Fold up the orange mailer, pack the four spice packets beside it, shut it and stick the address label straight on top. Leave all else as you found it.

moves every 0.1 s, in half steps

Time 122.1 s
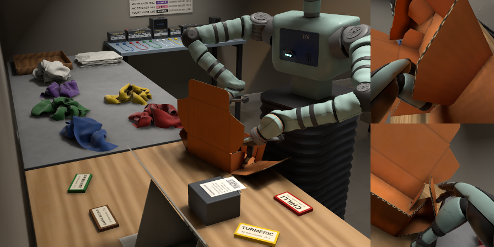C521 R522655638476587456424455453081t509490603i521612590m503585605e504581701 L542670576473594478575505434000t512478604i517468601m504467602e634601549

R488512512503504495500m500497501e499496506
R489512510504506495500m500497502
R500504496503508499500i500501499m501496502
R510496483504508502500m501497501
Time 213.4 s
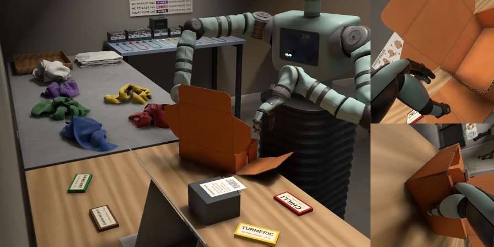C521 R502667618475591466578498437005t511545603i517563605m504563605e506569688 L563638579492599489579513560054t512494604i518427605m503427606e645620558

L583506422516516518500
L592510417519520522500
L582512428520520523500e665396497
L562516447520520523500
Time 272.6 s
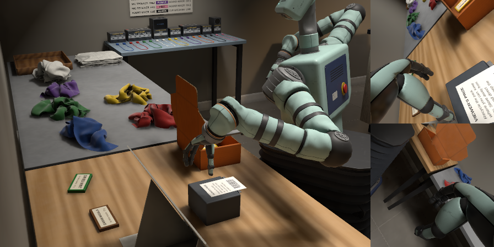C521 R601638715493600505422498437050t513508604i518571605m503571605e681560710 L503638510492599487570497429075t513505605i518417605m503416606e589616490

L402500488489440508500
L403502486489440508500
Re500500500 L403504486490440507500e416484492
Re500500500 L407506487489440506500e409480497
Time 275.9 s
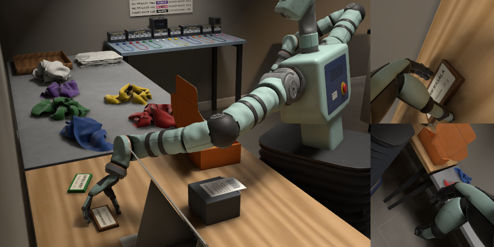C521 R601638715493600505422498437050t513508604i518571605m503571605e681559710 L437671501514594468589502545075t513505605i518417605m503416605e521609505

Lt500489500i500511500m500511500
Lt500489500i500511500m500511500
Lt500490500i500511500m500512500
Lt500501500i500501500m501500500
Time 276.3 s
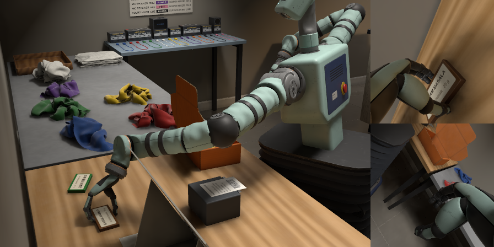C521 R601638715493600505422498437050t513508604i518571605m503571605e681559710 L437670501514594468589502545053t513494605i518429606m503429606e521608505

Lt500494500i500503500m500501500
Lt500487499i500507499m500502499
Lt501483499i500510500m500505499
L503494499
L502488501t501483498i500512499m500507499
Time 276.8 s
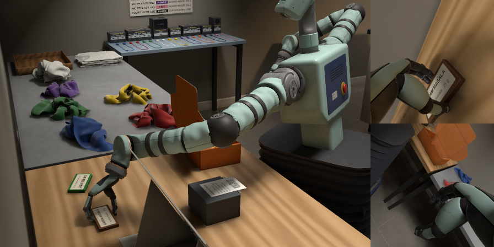C521 R601638715493600505422498437050t513508604i518571605m503571605e681559710 L437670501514594468589502545051t513492605i518429606m503428605e521608505

L502474501
L503452499
L510426498
L522406501
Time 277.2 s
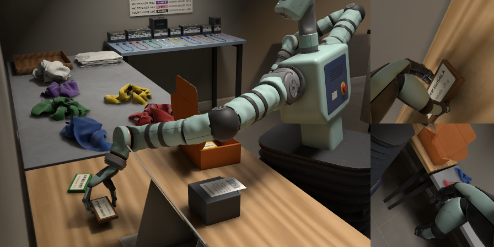C521 R600638715493600505422498437050t513508604i518571605m503571605e681559710 L437663500513594468589503545050t513492605i518430605m503429605e522601504

L535402505e528426482
L546412510e538464476
L554434512504512497500
L558460509506534496500
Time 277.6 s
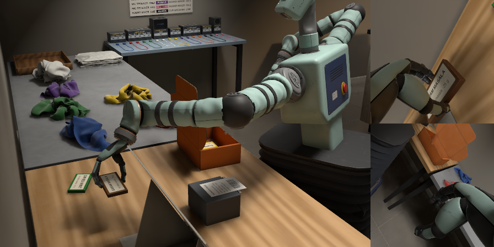C521 R601638715493600505422498437050t513508604i518571605m503571605e681559710 L444644502512594469590503543050t513492605i518430605m503429605e531593497

L562478505507550494500
L567486507507556494500
L573488510509558495500
L578488512509558495500
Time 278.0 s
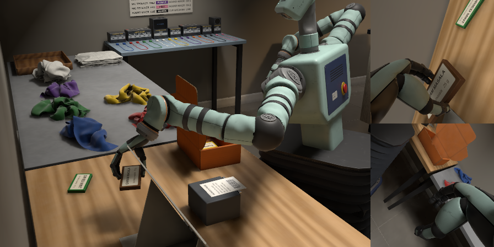C521 R601638715493600505422498437050t513508604i518571605m503571605e681559710 L460640505502596471600498501050t513492605i518430605m503429605e550605489

L584490513509558495500
L588490514509558495500
L593492514510558493500
L598494517511558494500
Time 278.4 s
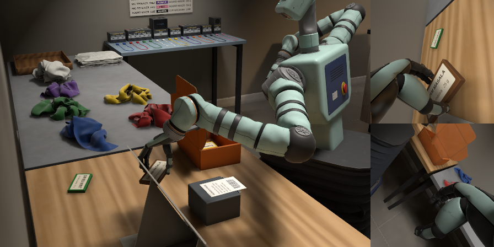C521 R601638715493600505422498437050t513508604i518571605m503571605e681560711 L476638508494597477593497464050t513492605i518430605m503429605e569612487

L605494520511560494500
L610494520510560493500e579516510
L616494521510560493500e577512514
L620496523512560492500e578506517
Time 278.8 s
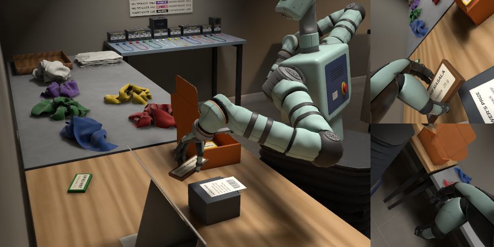C521 R601638715493600505422498437050t513508604i518571605m503571605e681559711 L499637512490599487568497427050t513492605i518430605m503429605e587616489

L625498525512558492500e575514524
Re499500497 L629498527510558493500e577506529
L601498520509546495500e564492523
L549496509506524496500
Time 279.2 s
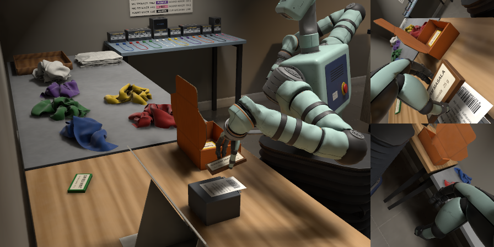C521 R601638715493600505422498437050t513508604i518571605m503571605e681559710 L527637518489599499528502404050t513492605i518430605m503429605e604617495

hold
hold
hold
L503498499501500498500
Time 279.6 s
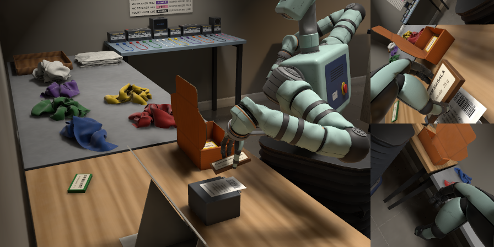C521 R601638715493600505422498437050t513508604i518571605m503571605e681559710 L529637519490600500525503403050t513492605i518430605m503429605e604616495

hold
B500500506
L500498500 B499501516
B498501527
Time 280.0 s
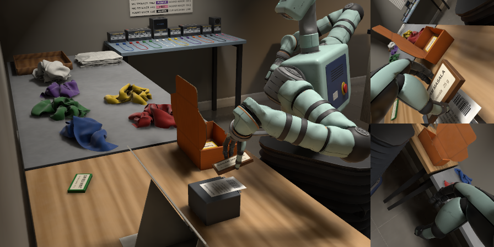C521 R598638715493600505424497436050t513508604i518571605m503571605e678559712 L531637517491600500527503404050t513492605i518430605m503429605e607616494

B498502537
B497502547
B496502556
B496502564
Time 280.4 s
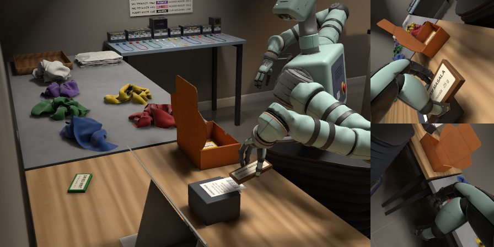C521 R583638709492600504433498426050t513508604i518571605m503571605e663559717 L544637504491600499540503409050t513492605i518430605m503429605e622616493

B496503570
B495503574
B495503576
B495503577
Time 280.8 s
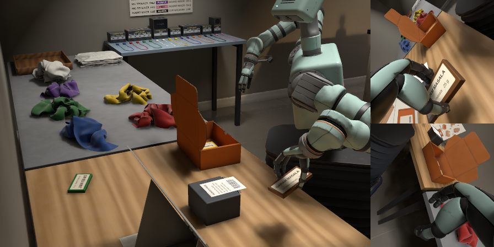C521 R561638696492600502452498413050t513508604i518571605m503571605e637559722 L568637488492600497560503420050t513492605i518430605m503429605e647616494

B495503576
B496503574
B496503569
Lt502483498i498511499m501506500 B496502563
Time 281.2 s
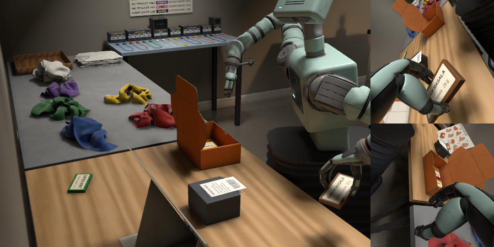C521 R542638679491600500472498404050t513508604i518571605m503571605e610559721 L596637477492600495576503435050t513492605i518430605m503429605e671616501

B496502556
B497502547
B498502536
B499501526
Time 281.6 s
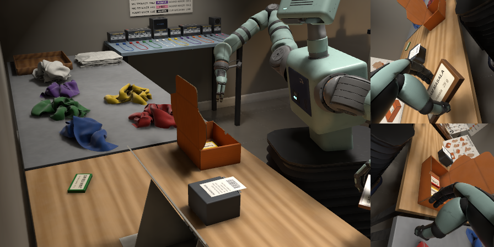C521 R533638667491600499486498401050t513508604i518571605m503571605e593559717 L614637474493600494584503446050t514493605i517430605m504429606e686616508

B499500515
hold
hold
hold
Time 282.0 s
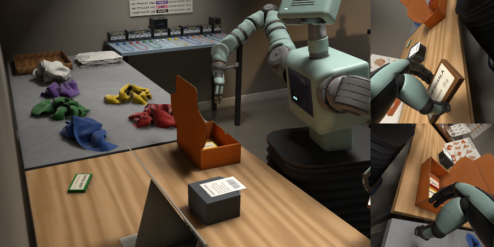C521 R531638663491600498490498401050t513508604i518571605m503571605e590559716 L619637474493600494586503450050t514493605i517430605m504429606e689616510

hold
L447500509500508500500
L393500521501516498500
L376500529499520497500t499483498i500511499m500505499e443512399
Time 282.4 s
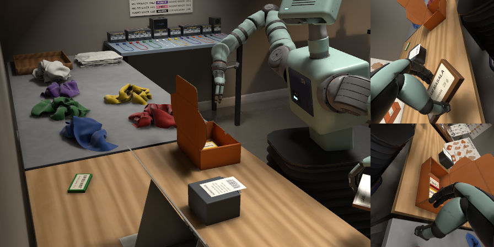C521 R531638663491600498489497401050t513508604i518571605m503571605e590559716 L611637475493600495584503446050t514493605i517430605m504429606e684616501

L380500535498520499500
L385498544500520500500
L391498549500518500500
L398498554500518500500
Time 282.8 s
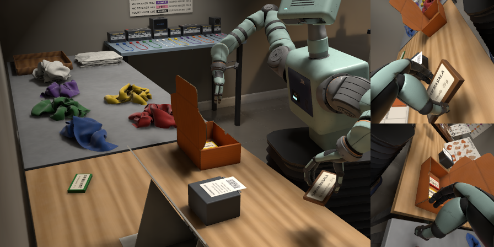C521 R530638663491600499489498401050t513508604i518571605m503571605e590559716 L585638483495600495575500434050t512492605i517430605m504429606e667616479

L402496558501520503500e399492427
L406496564501520503500
L407496572501520503500
L411496582501520503500
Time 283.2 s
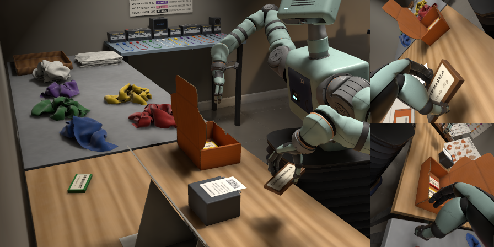C521 R530638663491600499489498401050t513508604i518571605m503571605e590559716 L560638499496600496563500422050t512492604i517430605m504429606e643610463

L417494589501520503500
L433496583501516503500
Re499504502 L450496574501514503500e406438489
Re501504503 L459496569502512505500e411492496
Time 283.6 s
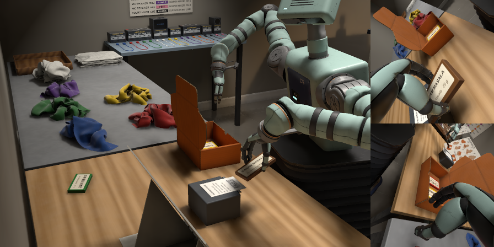C521 R530638663491600499489498401050t513508604i518571605m503571605e591559716 L545638517496600496552498415050t512492604i517430605m504429606e618594458

L463496584502512505500e398554501
L467498604502512505500e380580512
L471500614501510507500e371576531
L477502621499510506500
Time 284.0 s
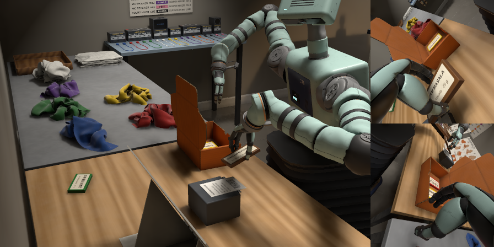C521 R530638663491600499489498401050t513508604i518571605m503571605e591560716 L537639537492600496545500411050t512492604i517430605m504429606e593607461

L479504625499510506500
L479506625498510508500t502483498i500511499
L476506619499508513500e387544586
L472506613497506516500e402540593
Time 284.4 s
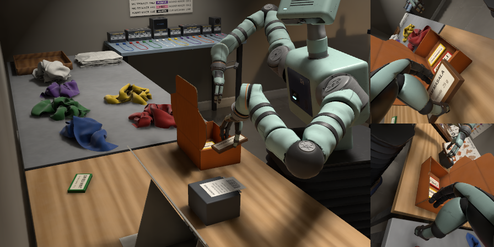C521 R530638663491600499489498401050t513508604i518571605m503571605e591559716 L532641564486599494539500408050t512492604i517430605m504429606e566616477

L469508609496504518500e415532597
L468510606497504521500e429528601
L465512603496504522500e442528601
L463512593495504520500e456522594
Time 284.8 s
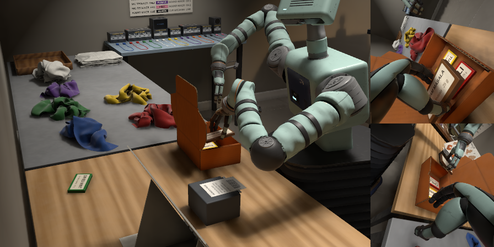C521 R530638663492600498489498401050t513508604i518571605m503571605e591560716 L523644587473596491536501407050t513492604i517430605m504429606e549622499

L479506559499502513500e478514561
hold
L502496501501502503500
hold
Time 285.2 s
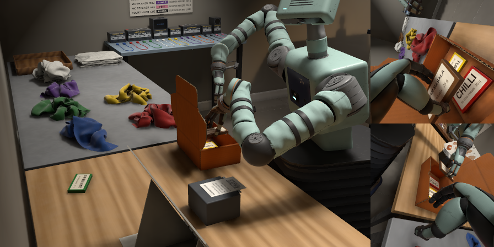C521 R530638663491600498489497401050t513508604i518571605m503571605e591559716 L520645594468594490535502407050t513492604i517430605m504429606e547623506

L503498499
L502502501
L498522508
L496546514
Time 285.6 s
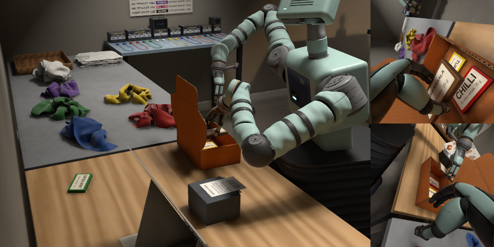C521 R530638663492600498489497401050t513508604i518571605m503571605e591559716 L520646595467594490535502406050t513492604i517430605m504429606e547625507

L498560510
L501562503
L503556499
L503546499
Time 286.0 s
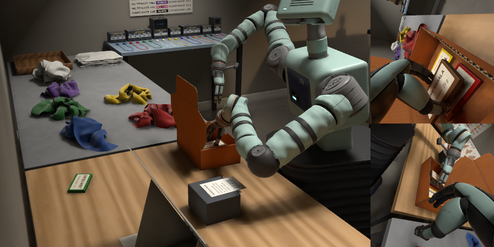C521 R530638663491600498489497401050t513508604i518571605m503571605e591559716 L519661597467594490535502406050t513492604i517430605m504429606e551634508

L503532499
L503520499
L503508499
hold
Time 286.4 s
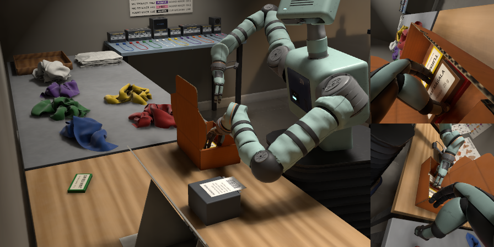C521 R530638663491600498489497401050t513508604i518571605m503571605e591559716 L519667597467594490535502406050t513492604i517430605m504429606e554637508

L503498499500498500500
hold
hold
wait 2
L502496496
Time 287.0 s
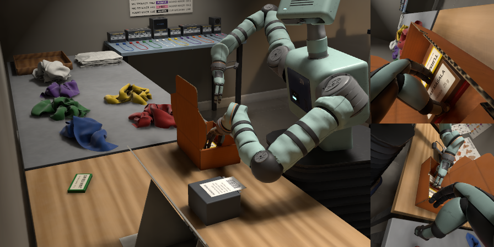C521 R530638663491600498489497401050t513508604i518571605m503571605e591559716 L519667597468594490536502407050t513492604i517430605m504429606e554637508

L503496495
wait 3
Lt500491500i500506500m500503500
Lt499500500i500501500m500501500
Lt500501500i500499500m500499500
Lt500501500i500498500m500498500
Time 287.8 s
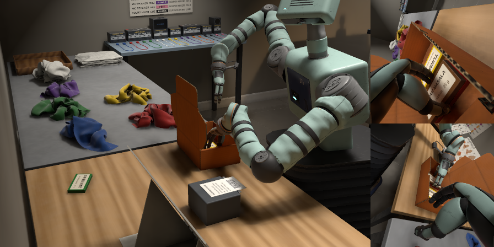C521 R530638663491600498489497401050t513508604i518571605m503571605e591559716 L519667596468594490536502407053t512495605i518429605m504428606e554637508

Lt500501500i500498500m500497500
Lt500502500i500497500m500497500
Lt500505500i500495500m500495500
Lt500504500i500495500
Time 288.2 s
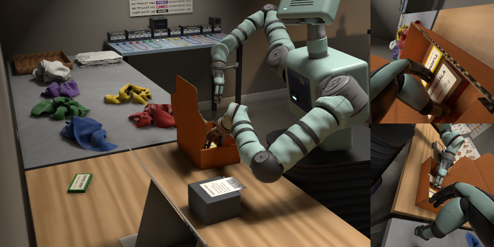C521 R530638663491600498489497401050t513508604i518571605m503571605e591559716 L519667596468594490536502407059t512497605i518425605m503425606e554637508

hold
hold
hold
hold
L503468499t500506500i500494500m500494500
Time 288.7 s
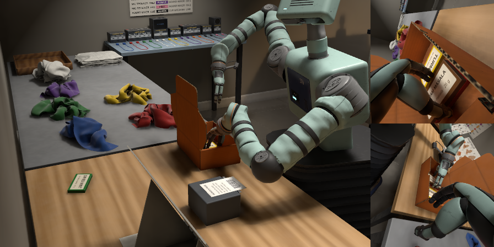C521 R530638663491600498489497401050t513508604i518571605m503571605e591559716 L519666596468594490536502407065t512500605i518422606m503422606e554637508

L503436499
L501412498
L502402496
L509422486502498496500
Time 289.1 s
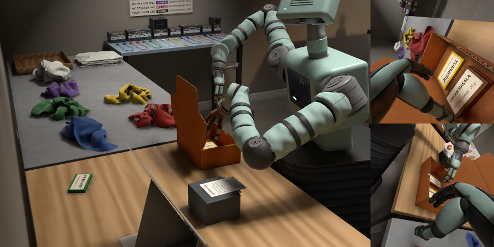C521 R530638663491600498489497401050t513508604i518571605m503571605e591559716 L519647596468594490536502407076t512505605i518416605m503416606e547627508

L516448470504496491500
L533468429504494486500
L547480390506494483500e555486396
L546486367507492481500e582486377
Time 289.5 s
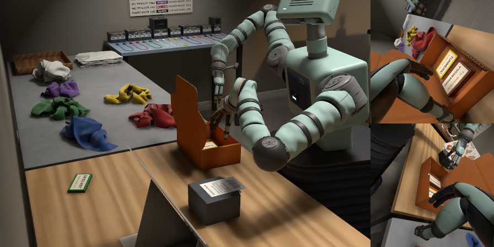C521 R530638663491600498489497401050t513508604i518571605m503571605e591559716 L527641578478597493540502408076t512505605i518416605m503416606e552621494

L538488361506488483500e599476378
L521488364505478485500e607466393
L507486371505470485500e608458411
L498488380504466486500
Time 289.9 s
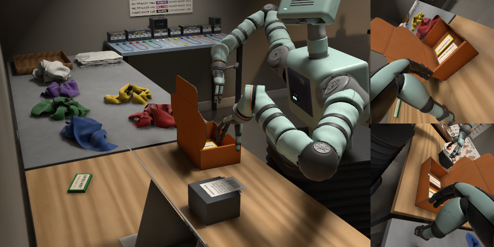C521 R531638663491600498489497401050t513508604i518571605m503571605e591559716 L531639549490599495556502417076t512505605i518416605m503416606e575614470

L492492390505464489500
L475496402503462493500
L454498415499462497500
L425498425498462499500
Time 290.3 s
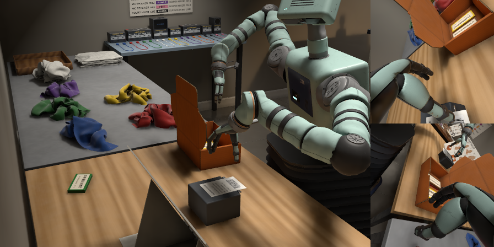C521 R531638663491600498489497401050t513508604i518571605m503571605e591560716 L523638529496600496577500436076t512505605i518416605m503416606e590606461

L397498432497462501500
L374498444497464501500e434526529
L368498456499466502500e420530540
L416498476499478502500
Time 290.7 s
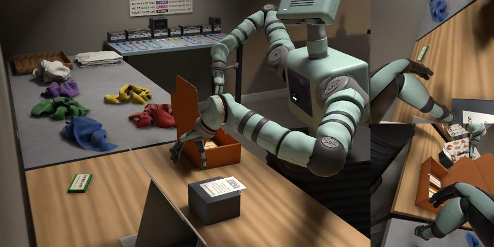C521 R530638663492600499489498401050t513508604i518571605m503571605e591560716 L497638518498600495590499457076t512505605i518416605m503416606e578610467

hold
L502496501
hold
L501498498
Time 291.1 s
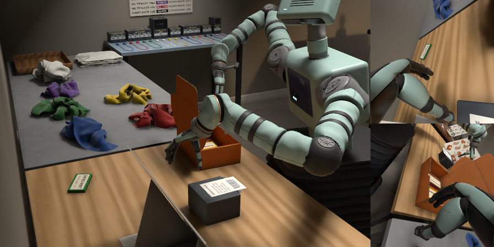C521 R531638663491600498489498401050t513508604i518571605m503571605e591559716 L496638518497600494591500459076t512505605i518416605m503416606e576610468

L502500496499498502500 B500500499
L503500493 B500500496
L510498489500498500500 B499501493
L514496484500496500500 B499501491
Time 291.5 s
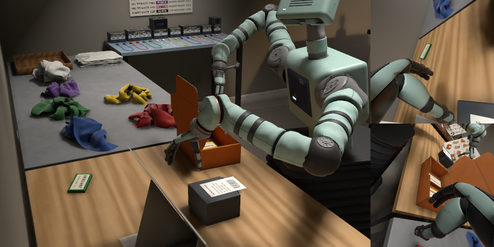C521 R532638664492600498488497401050t513508604i518571605m503571605e593559717 L495639517497600494591500459076t512505605i518416605m503416606e576610468

L517494477500494500500 B499501488
L516496474500494500500 B499501485
L517498473500492500500 B499502483
L519498469500492500500 B499502481
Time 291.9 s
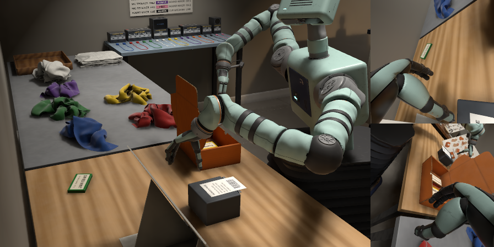C521 R536638668491600499483497401050t513508604i518571605m503571605e598560717 L496638517497600494591501460076t512505605i518416605m503416606e576608466

L520498465500492500500 B499502480
L523496464500492500500 B499502479
L523496464500492500500 B498502478
L523498464500490500500 B498502477
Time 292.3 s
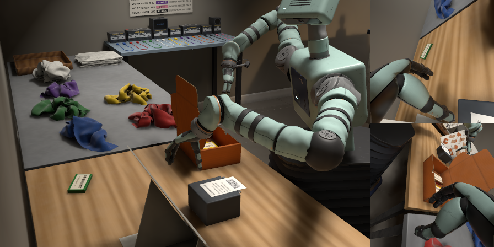C521 R541638672491600499478497403050t513508604i518571605m503571605e607560718 L495638517496600494591501459076t512505605i518416605m503416606e576605465

L526498463498490499500 B498502477
L523496464498492499500 B499502478
L522498466500492500500 B499502479
L520498467500492500500 B498502480
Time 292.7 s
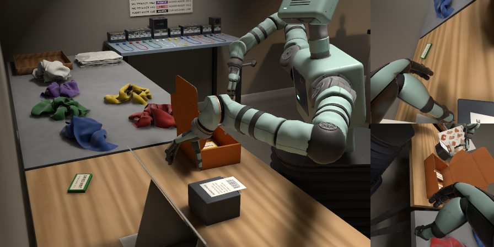C521 R548638677491600500470497405050t513508604i518571605m503571605e616560718 L495638517496600494591501459076t512505605i518416605m503416606e576600464

L521498470501492498500 B498502481
L519496474500492500500 B499502483
L515496476500494500500 B499501485
L512498479500496500500 B499501488
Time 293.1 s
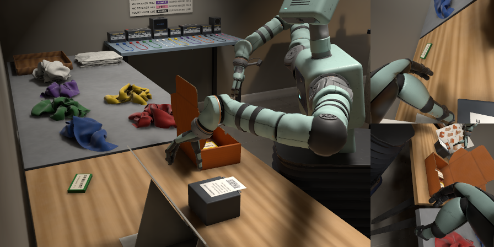C521 R553638680491600501465498406050t513508604i518571605m503571605e623560718 L496638517497600494591501459076t512505605i518416605m503416606e576594463

L511498485500496500500 B500501490
L510496489 B500501493
L505496494 B500500496
L504498497
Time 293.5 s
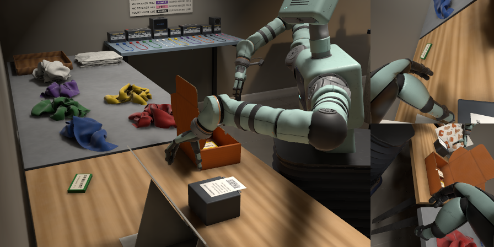C521 R554638682491600501464498407050t513508604i518571605m503571605e626560717 L495638517497600494591501459076t512505605i518416605m503416606e575591463

hold
hold
hold
L457500511500492500500
L414502524500484500500
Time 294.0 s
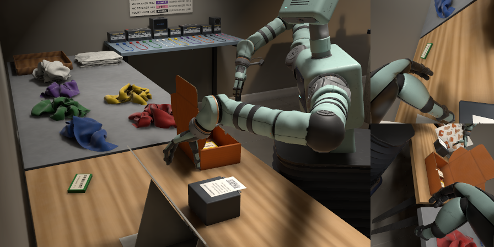C521 R555638682491600501464498407050t513508604i518571605m503571605e626560717 L492638518497600494592501461076t512505605i518416605m503416606e572595465

L397504532500480500500
L396504533499480502500
L399502532498482504500
L402502531498480504500
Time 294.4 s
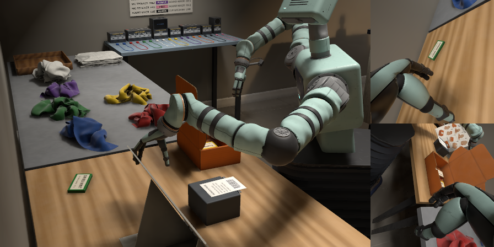C521 R554638682491600501464498407050t513508604i518571605m503571605e626559717 L469640525499600494597500475076t512505605i518416605m503416606e551608478

L402502531499480502500
L399502532498480504500
L397502532498480504500
L405502529498482504500
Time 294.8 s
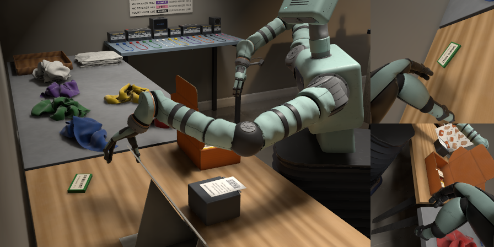C521 R554638682491600501464498407050t513508604i518571605m503571605e626559717 L446641532500600494599499489076t512505605i518416605m503416606e534610498

L443500518498490504500
L484498506
hold
hold
